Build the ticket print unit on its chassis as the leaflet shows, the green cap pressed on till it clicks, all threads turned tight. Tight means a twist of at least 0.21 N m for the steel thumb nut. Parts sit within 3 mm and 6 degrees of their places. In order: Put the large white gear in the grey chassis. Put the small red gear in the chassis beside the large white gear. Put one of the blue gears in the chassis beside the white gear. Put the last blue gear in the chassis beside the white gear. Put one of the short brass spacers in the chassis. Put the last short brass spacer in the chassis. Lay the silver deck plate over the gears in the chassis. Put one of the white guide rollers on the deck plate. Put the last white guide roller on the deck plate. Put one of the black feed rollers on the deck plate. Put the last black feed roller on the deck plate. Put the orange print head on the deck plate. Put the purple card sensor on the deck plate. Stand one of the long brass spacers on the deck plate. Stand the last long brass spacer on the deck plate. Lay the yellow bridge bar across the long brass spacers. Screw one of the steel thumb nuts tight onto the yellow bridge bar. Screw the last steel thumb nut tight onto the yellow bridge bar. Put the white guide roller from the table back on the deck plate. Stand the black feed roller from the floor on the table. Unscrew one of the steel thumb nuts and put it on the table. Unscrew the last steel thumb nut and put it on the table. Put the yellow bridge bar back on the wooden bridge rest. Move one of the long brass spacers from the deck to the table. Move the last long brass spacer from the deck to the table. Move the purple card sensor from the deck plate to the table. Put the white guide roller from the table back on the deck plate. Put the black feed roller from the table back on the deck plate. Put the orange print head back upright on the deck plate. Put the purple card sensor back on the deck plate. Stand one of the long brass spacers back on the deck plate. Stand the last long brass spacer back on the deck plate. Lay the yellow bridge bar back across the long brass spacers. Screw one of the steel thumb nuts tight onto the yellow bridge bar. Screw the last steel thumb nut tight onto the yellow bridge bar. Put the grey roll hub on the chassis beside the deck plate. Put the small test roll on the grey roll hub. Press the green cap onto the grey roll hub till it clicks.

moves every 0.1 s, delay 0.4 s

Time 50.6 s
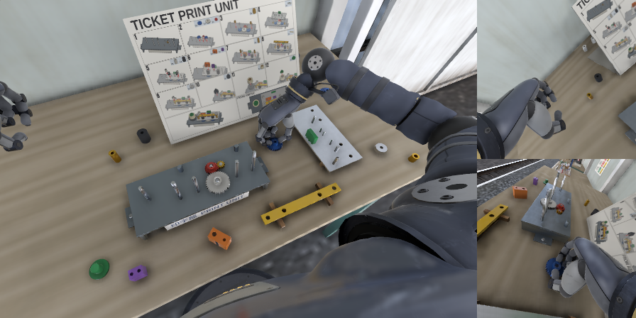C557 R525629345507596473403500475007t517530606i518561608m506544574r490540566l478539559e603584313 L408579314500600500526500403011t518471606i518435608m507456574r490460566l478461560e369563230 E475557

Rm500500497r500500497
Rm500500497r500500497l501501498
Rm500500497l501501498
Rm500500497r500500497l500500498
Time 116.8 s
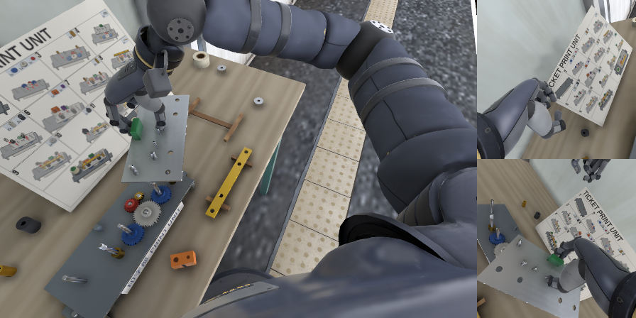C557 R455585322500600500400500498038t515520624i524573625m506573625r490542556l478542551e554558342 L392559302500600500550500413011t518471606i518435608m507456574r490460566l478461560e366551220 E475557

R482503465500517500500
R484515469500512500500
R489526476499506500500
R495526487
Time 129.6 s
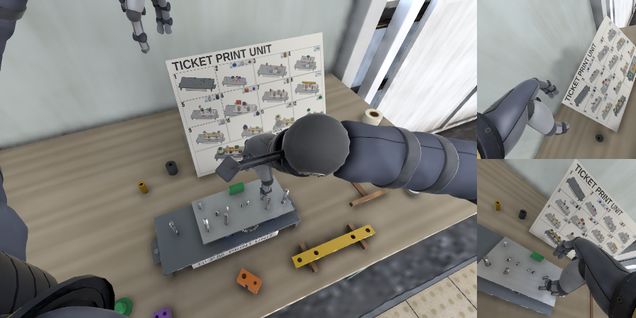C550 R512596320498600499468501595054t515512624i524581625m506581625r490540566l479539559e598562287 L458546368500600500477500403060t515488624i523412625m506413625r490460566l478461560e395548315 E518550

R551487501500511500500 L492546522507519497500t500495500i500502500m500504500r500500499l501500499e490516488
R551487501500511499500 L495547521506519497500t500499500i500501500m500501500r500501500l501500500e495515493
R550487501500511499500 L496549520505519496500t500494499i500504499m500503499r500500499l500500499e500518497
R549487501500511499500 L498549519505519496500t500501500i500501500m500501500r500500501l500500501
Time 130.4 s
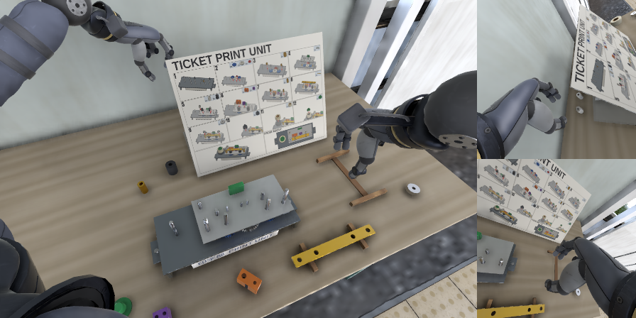C550 R552584322499600499498501600054t515512624i524581625m506581625r490540566l479539559e624555262 L448578390508599510438513423040t515480624i524425625m506425625r490460565l479461559e385561305 E518550

R530503500 L511542511502508498500
R517509499 L512536508501504499500
R506507499 L512527504e519510511
L510520502
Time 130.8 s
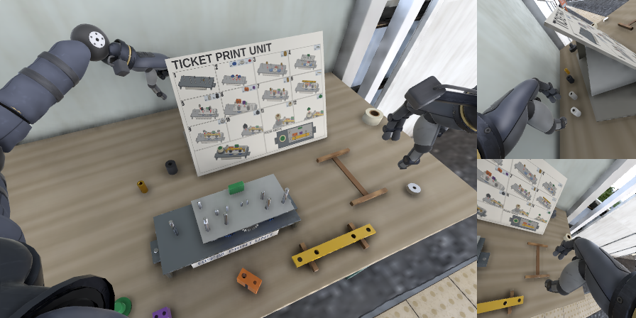C550 R575578323500600500512500599054t515512624i524581625m506581625r490540566l479539559e631551248 L451601399518597513420522444041t515481624i524425625m506425625r490460566l479461560e389570307 E518550

L506510500
hold
hold
hold
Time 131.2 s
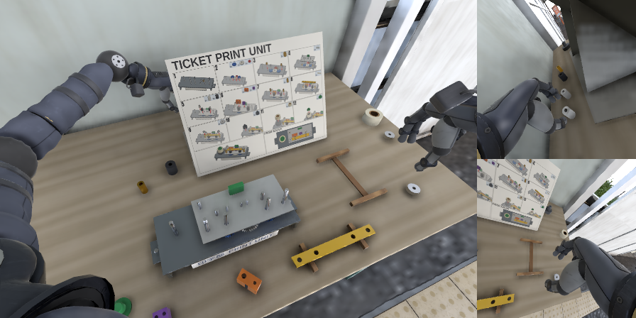C550 R582581324500600500513500599054t515512624i524581625m506581625r490540566l479539559e633553241 L456616403521597512417524449041t515481624i524425625m506425625r490460566l479461560e396578311 E518550

hold
L499507498501500500500t500496500i500504500m500504500
L499514498t500495500i500505500m500505500
L499517498i500505500m500505500
R500501499 L499514498t500496500i500505500m500505500
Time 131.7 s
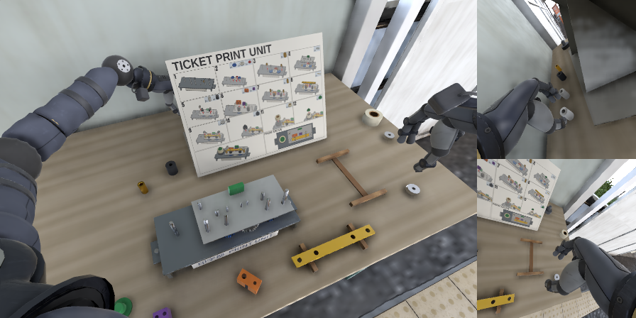C550 R582581324500600500513500599054t515512624i524581625m506581625r490540566l479539559e634553241 L457617403521597512417524449041t515481624i524425625m506425625r490460566l479461560e398579311 E518550

L500509498t500496500i500505500m500505500
Lt500496500i500505500m500505500
Lt500496500i500505500m500505500
Lt500496500i500505500m500505500
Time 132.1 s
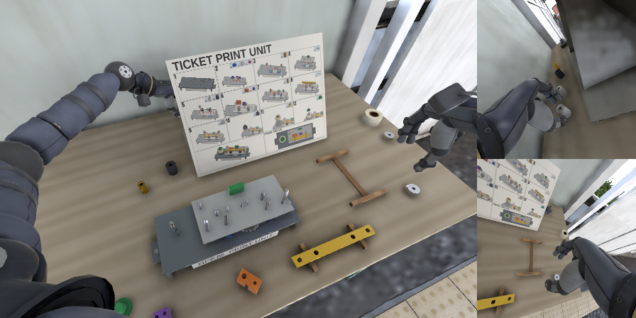C550 R582581324500600500513500599054t515512624i524581625m506581625r490540566l479539559e634553241 L457622403521597513417525449032t515477624i524430625m506430625r490460566l479461560e398581311 E518550

Lt500496500i500505500m500505500
Lt500496500i500505500m500505500
Lt500497499i500501499m500501499
Lt500491497i499503498m500503498r500500498l500500498
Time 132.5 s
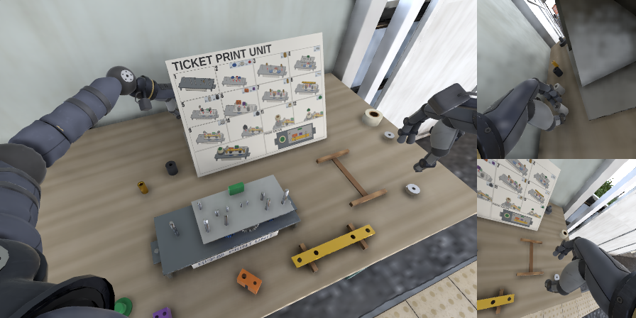C550 R582581324500600500513500599054t515512624i524581625m506581625r490540566l479539559e634553241 L457624403521597513417525449023t515473624i524435625m506435625r490460566l479461560e398582310 E518550

Lt501484495i499506498m500506497r500500497
Lt501483495i499508498m499508497r500500497l501500497
L500499498r500500497
L499494497i498509497r500500497l501499497
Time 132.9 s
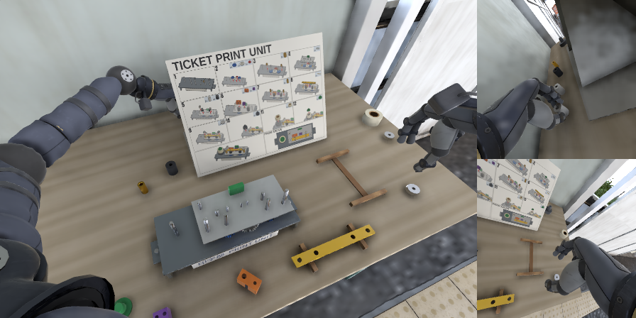C550 R582581324500600500513500599054t515512624i524581625m506581625r490540566l479539559e634553241 L457624403521597513417525449017t515471625i524439626m506440626r490460566l479461560e398581310 E518550

L498488494m500508497r500500497
L493487485t502484495r500500497l500500498
L488489475500501500500r500500497l500500498
L483486471500504500500
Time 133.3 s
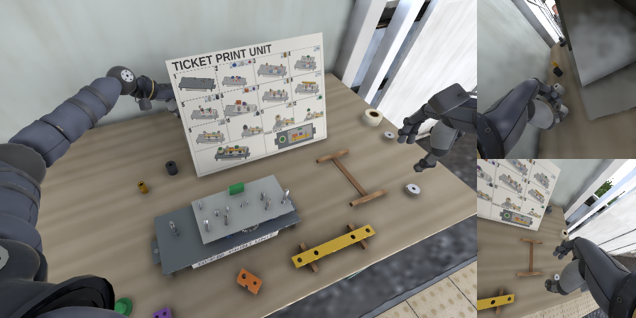C550 R582581324500600500513500599054t515512624i524581625m506581625r490540566l479539559e634553241 L457624403521597513417525449014t515469624i524440625m506440625r490460563l479461557e398581310 E518550

L480479470500507500500r500499498l500499498
L476471470500512500500
L474465469499517500500
L473460469499519500500r499499499l500499499
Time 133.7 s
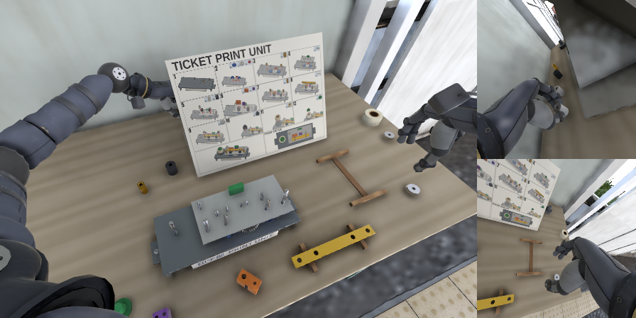C550 R582581324500600500513500599054t515512624i524581625m506581625r490540566l479539559e633553241 L455620399520597513417524449014t515469624i524440625m506440625r490460560l479460554e392579306 E518550

L475459468500519499500e493483497
L482460464500519499500
L491462460499519500500t501484495r500499499l500500499
L507469457499514500500
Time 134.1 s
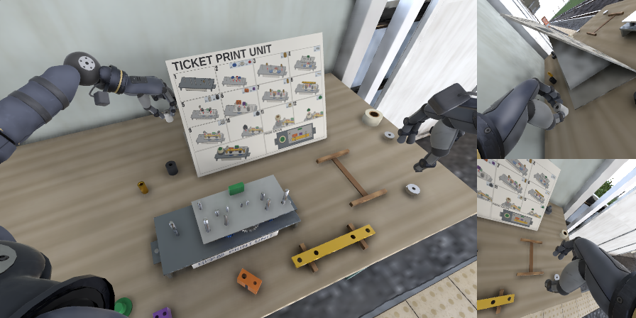C550 R582581324500600500513500599054t515512624i524581625m506581625r490540566l479539559e634553241 L446609386522597511411524461014t515469624i524440625m506440625r491459558l479459552e383572299 E518550

L522477456499508500500
L534489458
L542497463
L547503467500500499500
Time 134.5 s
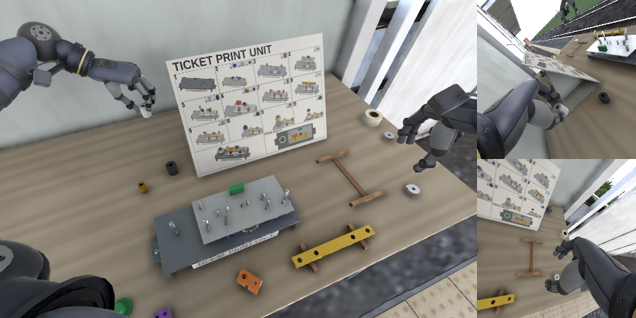C550 R582581324500600500513500599054t515512624i524581625m506581625r490540566l479539559e634553241 L438591370524597503403524490014t515469624i524440625m506440625r490458557l478458551e378564294 E518550

L548505470
L549507471
L549507471e515519521
L549506470e518519524
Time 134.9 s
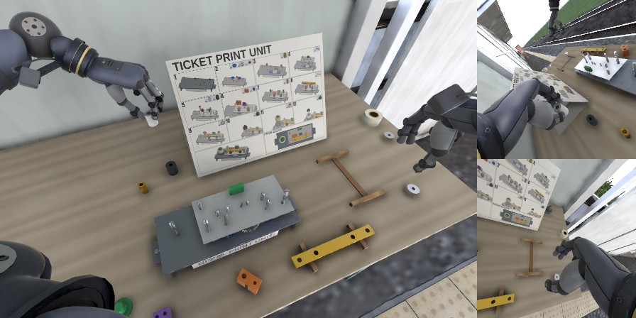C550 R582581324500600500513500599054t515512624i524581625m506581625r490540566l479539559e634553242 L451584353524597501403524497014t515469624i524440625m506440625r490458556l478458551e374559288 E518550

L549506470e522521527
L549507471e527523530
L549507471
L548507471
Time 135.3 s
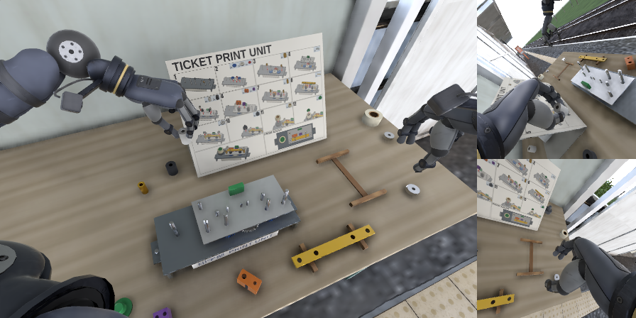C550 R582581324500600500513500599054t515512624i524581625m506581625r490540566l479539559e634553241 L472587341524597501403524497014t515469624i524440625m506440625r490458556l478458551e377563292 E518550

L546510472
L539515476
L530520481
L517522489
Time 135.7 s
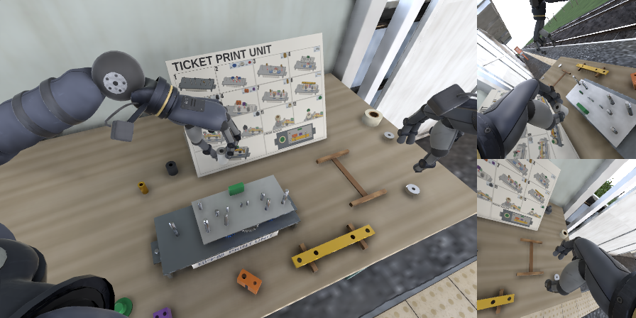C550 R582581324500600500513500599054t515512624i524581625m506581625r490540566l479539559e634553241 L494590329524597501403524497014t515469624i524440625m506440625r490458556l478458551e386571303 E518550

L506520495
L500513498
hold
hold
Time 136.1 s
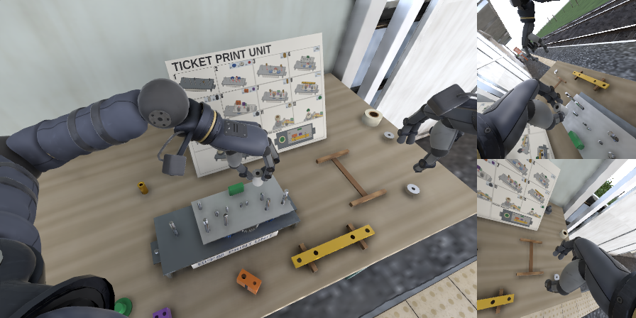C550 R582581324500600500513500599054t515512624i524581625m506581625r490540566l479539559e633553241 L510595319524597501403524497014t515469624i524440625m506440625r490458556l478458551e399579312 E518550

hold
L500501499501500502500
L501502500501500504500
L502502500501500505500
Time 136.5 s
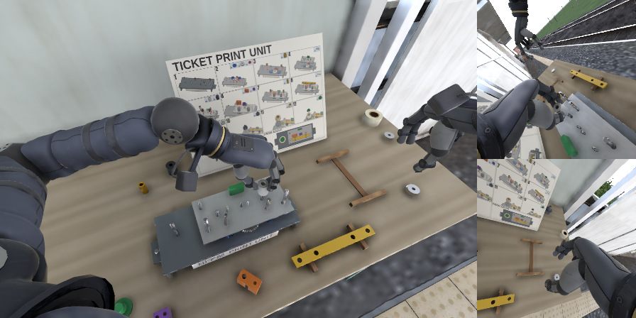C550 R582581324500600500513500599054t515512624i524581625m506581625r490540566l479539559e634553241 L512601318524597501403524497014t515469624i524440625m506440625r490458556l478458551e401583312 E518550

L502503499500500505500
L501505498
L500505499
L499506499
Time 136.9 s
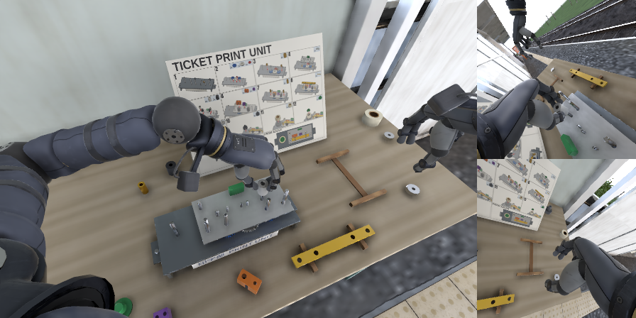C550 R582581324500600500513500599054t515512624i524581625m506581625r490540566l479539559e634553241 L512601318522597502403522497014t515469624i524440625m506440625r490458556l478458551e402582313 E518550

L499508499
L500512499
L500515499
L500513498
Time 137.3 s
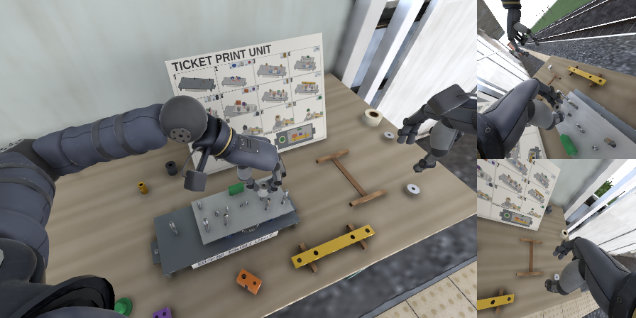C550 R582581324500600500513500599054t515512624i524581625m506581625r490540566l479539559e633553241 L513603318517598502402517497014t515469624i524440625m506440625r490458556l478458551e404583314 E518550

L500510498
hold
hold
hold
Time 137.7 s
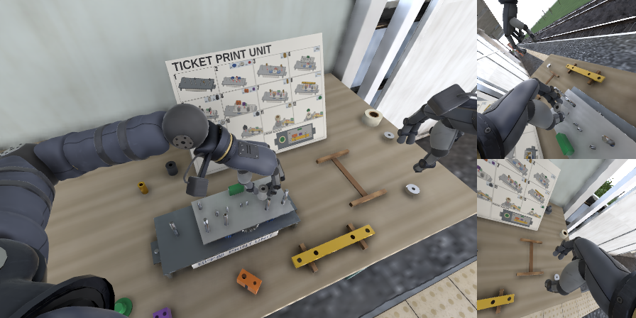C550 R582581324500600500513500599054t515512624i524581625m506581625r490540566l479539559e634553241 L513607319517598502402517497014t515469624i524440625m506440625r490458556l478458551e403584313 E518550

Lt500492498i499504499m500504499
L499499499t500501500i500501500m500501500
Lt500501500i500499500m500499500
Lt500502500i500497500m500497500
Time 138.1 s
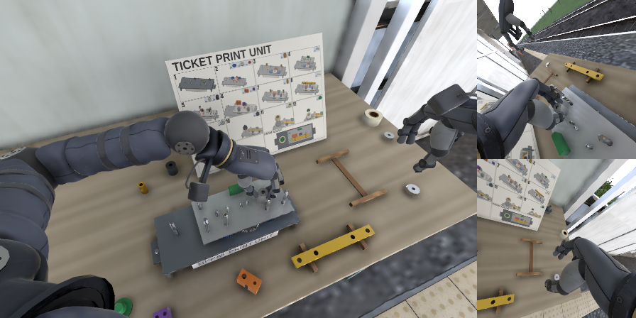C550 R582581324500600500513500599054t515512624i524581625m506581625r490540566l479539559e634553241 L513610318517598502402517497014t515469624i524440625m506440625r490458556l478458551e403586312 E518550

Lt500503500i500496500m500496500
Lt500505500i500494500m500493500r500501502l500501501
Lt500502500r500503503l501503503
Lr500501506l501502505
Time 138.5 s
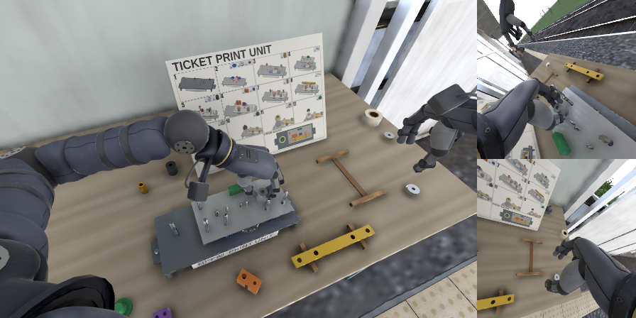C550 R582581324500600500513500599054t515512624i524581625m506581625r490540566l479539559e634553241 L513609318517598502402517497018t515471624i524439625m506439626r490458556l478458551e403585312 E518550

L500499499t500502500i500496500m500497500r500501504
L499491499t500507500i500493500m500493500r500500503l500500502
L496481501r500500502l500500502
L482475508t500504500i500496500r500500502
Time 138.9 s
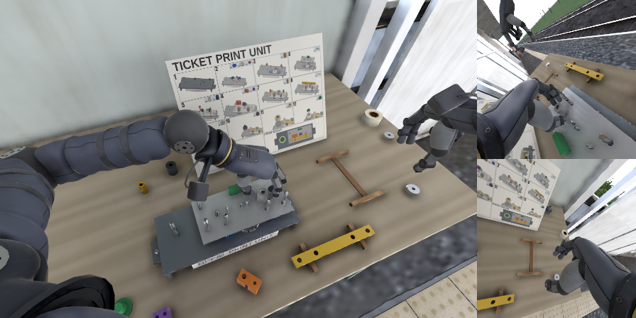C550 R582581324500600500513500599054t515512624i524581625m506581625r490540566l479539559e634553241 L513609318517598502402517497027t515475624i524433625m506433626r490459558l478460552e403585312 E518550

L467475516r500500502
L456480522r500500502l501500502
L452486524r500500502
L450489525r500500502
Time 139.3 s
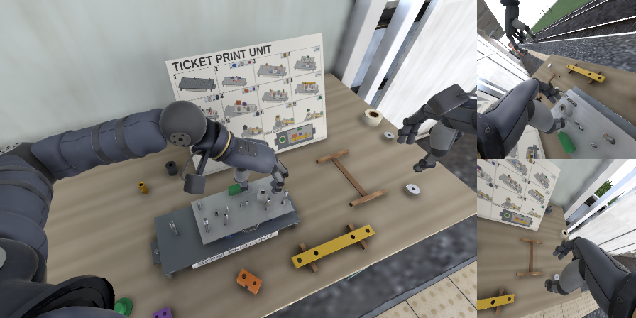C550 R582581324500600500513500599054t515512624i524581625m506581625r490540566l479539559e634553241 L512605319517598502402517497039t515480624i524427625m506426626r490460562l478461556e403583313 E518550

L451490526l500500501
L451490526
L450490525
L450490525
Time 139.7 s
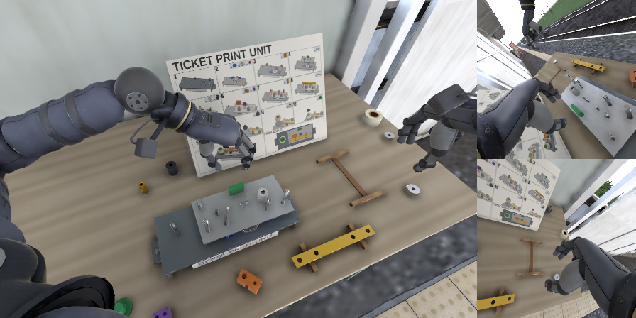C550 R582581324500600500513500599054t515512624i524581625m506581625r490540566l479539559e634553241 L493596329518598502402518497041t515481624i524425625m506425626r490460565l479461559e389573305 E518550

L450490525
L450490525
L451491525
L452492527
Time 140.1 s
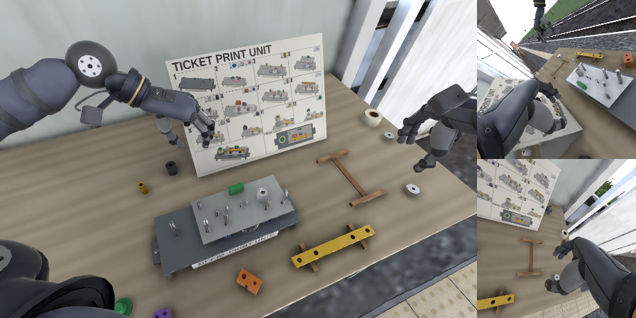C550 R582581324500600500513500599054t515512624i524581625m506581625r490540566l479539559e634553241 L474591339518598502402518497041t515481624i524425625m506425626r490460566l479461559e378564294 E518550

L453495530501500500500e507507512
L461501535503498500500e510509517
L471509540506495499500e513513521
L490519542510492499500
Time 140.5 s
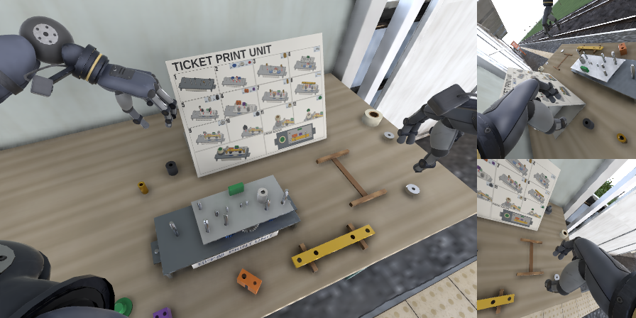C550 R582581324500600500513500599054t515512624i524581625m506581625r490540566l479539559e634553241 L453587351518598502402518497041t515481624i524425625m506425626r490460566l479461559e374558288 E518550

L507528542513490498500
L522532537513490499500
L530533533512491499500
L536532530508495499500
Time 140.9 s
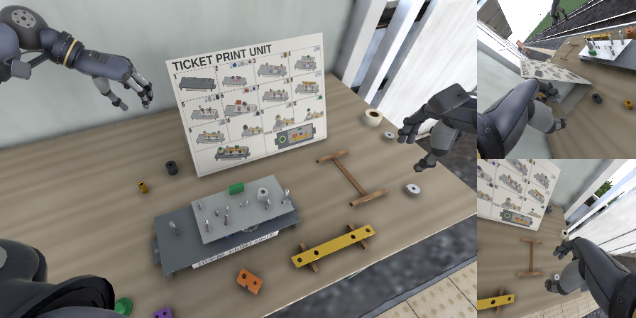C550 R582581324500600500513500599054t515512624i524581625m506581625r490540566l479539559e634553241 L435587369519598509402520493041t515481624i524425625m506425626r490460566l479461559e376560291 E518550

L536531529
L534526527501499500500
L530520523
L527516520
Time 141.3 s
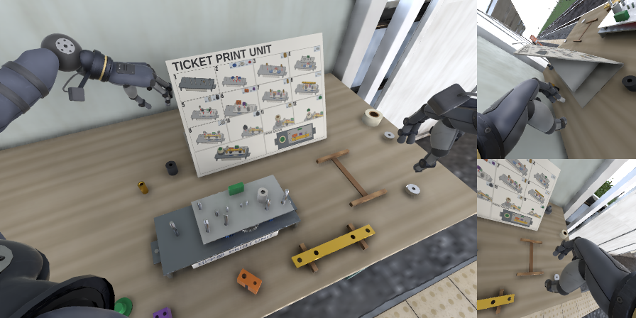C550 R582581324500600500513500599054t515512624i524581625m506581625r490540566l479539559e634553241 L444600386519594527404524484041t515481624i524425625m506425626r490460566l479461559e380567297 E518550

L526515519
L527514520e536506525
L527513520
L522509517
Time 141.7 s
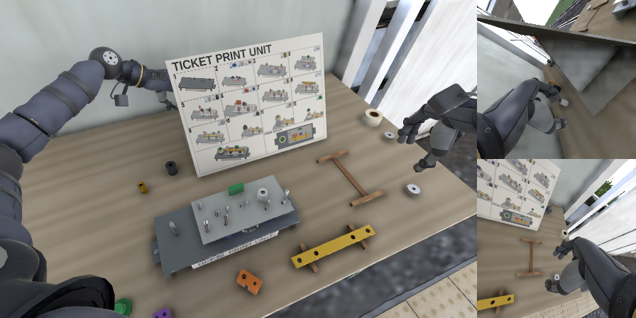C550 R582581324500600500513500599054t515512624i524581625m506581625r490540566l479539559e634553241 L456610396519594528404524483041t515481624i524425625m506425626r490460566l479461559e392577307 E518550

L516507512
L508504505
hold
L500500498
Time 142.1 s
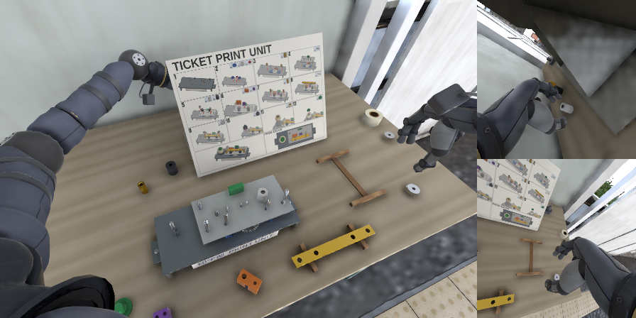C550 R582581324500600500513500599054t515512624i524581625m506581625r490540566l479539559e634553241 L469616406519594528404524483041t515481624i524425625m506425626r490460566l479461559e405579316 E518550

hold
hold
hold
hold
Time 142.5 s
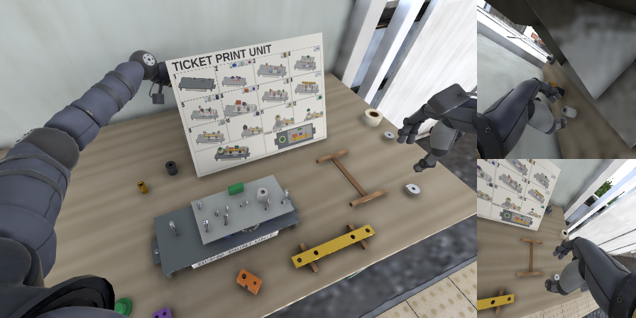C550 R582581324500600500513500599054t515512624i524581625m506581625r490540566l479539559e634553241 L472618409519594528404524483041t515481624i524425625m506425626r490460566l479461559e411580319 E518550

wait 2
L500507497t500495500i500505500m500506500
L500515497
L499518498t500495500i500505500m500506500
L499516499t500496500i500505500m500506500
L499509498t500496500i500505500m500506500
